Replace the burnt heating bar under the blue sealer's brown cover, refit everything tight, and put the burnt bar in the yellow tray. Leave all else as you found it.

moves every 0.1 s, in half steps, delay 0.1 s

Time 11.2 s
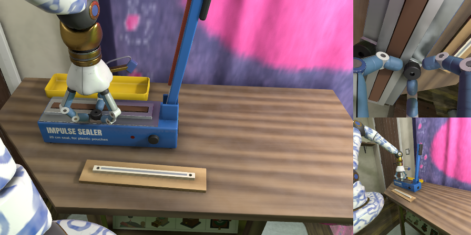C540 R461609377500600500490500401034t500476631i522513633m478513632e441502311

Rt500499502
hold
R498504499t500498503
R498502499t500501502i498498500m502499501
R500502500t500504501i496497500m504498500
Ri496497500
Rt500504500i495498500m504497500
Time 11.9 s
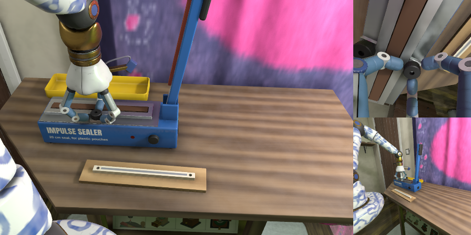C540 R461608377500600500490500401030t500477632i520511633m480512633e441502311

Rt500503500i495498500m504497500
Rt500503500i495498500m504498500
Rt500502498i494497496m505497497
Rt500512491i483490485m517490486
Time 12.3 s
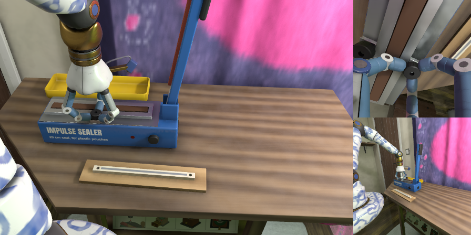C540 R461608377500600500490500401021t500481633i516509633m484509633e441502311

Rt500520484i474485473m526485474
Rt500522483i472483470m528484471
R500500500500496500500i472483471
R500500500500476500500
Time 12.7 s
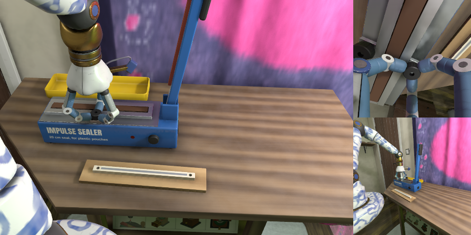C540 R461609377500600500491500400019t500482631i515509632m484509632e441502312

R500500500500456500500
R498500499500444500500t500521483m529485471
R497500501500440500500
R497500501500440500500
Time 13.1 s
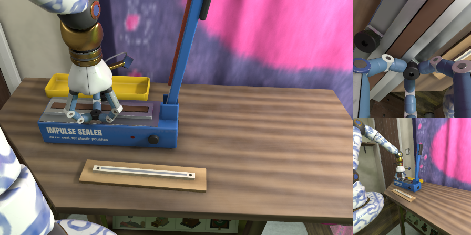C540 R461609377500600500525499403019t500482632i511512632m481505632e444502311

R497500501500440500500i477479472m532490471
R498500499500440500500
R497500498500442500500
R498500499500462500500
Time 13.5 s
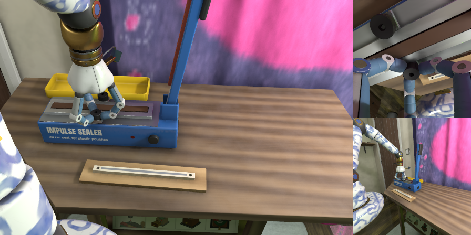C540 R461609377500600499562499421019t500482632i512511632m482505632e447501312

Ri477478471m532490470
hold
hold
R497500498502470501500t500518486i481479476m530493475
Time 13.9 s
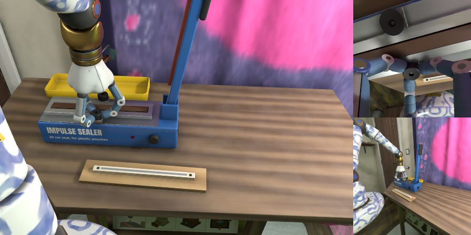C540 R461609377500600499567499425019t500482632i512511632m482505632e448501312

R497500498502436501500t500515489i485480482m527496481
R498500499500406500500t500512491i488481485m524498484
R498500499501386498500t500510492i490483487m521499487
R500500500501376498500t500509494i490484489m518499489
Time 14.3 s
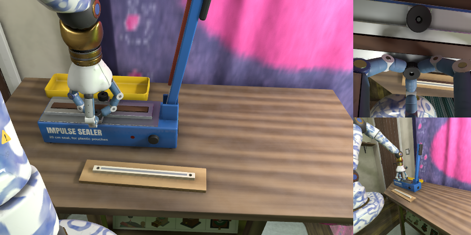C540 R461609377500600499597500475019t500482632i515509632m485509632e451500311

R500500500502374501500t500508494i489486489m516498490
R499500502500378500500t500508495i488489490m513497491
R499500502500376500500i487493491m510494493
R499500502500376500500t500507496m509494493
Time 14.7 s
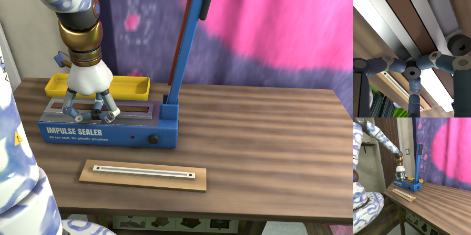C540 R461609377500600500580500560020t500482631i518505632m488512631e456499311

R499500502500376500500i487494491m509494493
R499500502500378500500m509494493
R498500499500378500500i488494492m508494494
R498500499500376500500t500506496
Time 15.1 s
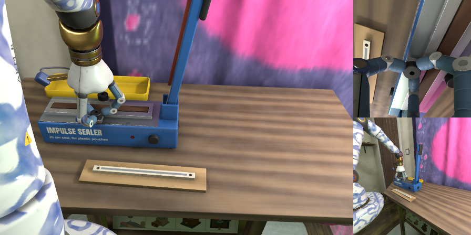C540 R461609377500600500505500600019t500482632i517506632m487511632e460499311

R500500500501376498500i488494492
R500500500501378498500
R501500498501376498500
R501500498500376500500
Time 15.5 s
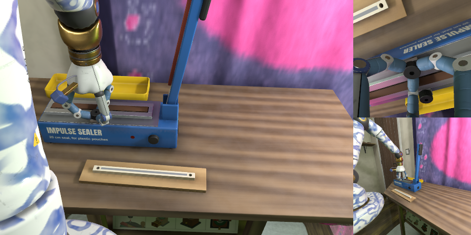C540 R461609377500600500434500575019t500482632i517506632m487510632e462498311

R501500498500376500500
R501500498500378500500i488494492m508494494
R501500498501376498500
R503500499501378498500e506498494
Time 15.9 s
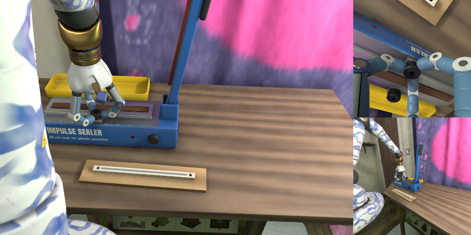C540 R461609377500600500401500485019t500482631i517507632m486510632e466498311

R503500499501378498500
R503500499500376500500
R503500499500376500500
R503500499501376498500
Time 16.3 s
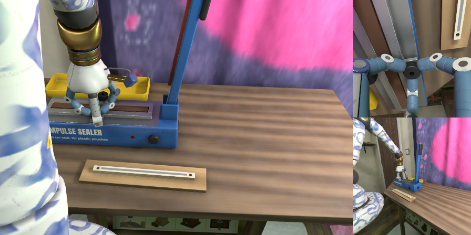C540 R461608377500600499449499414020t500482631i516507632m485509632e468498311

R503502499501382498500
R503502499498406499500i488494492m509494493e546504502
R503504499498432499500
R504502500500452500500
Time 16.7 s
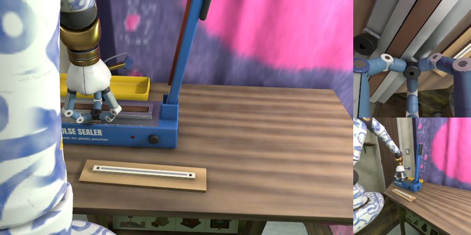C540 R461609377501600499515499401020t500481631i515508632m484508632e477500312

R502502501502472501500
hold
R500502500499498502500
hold
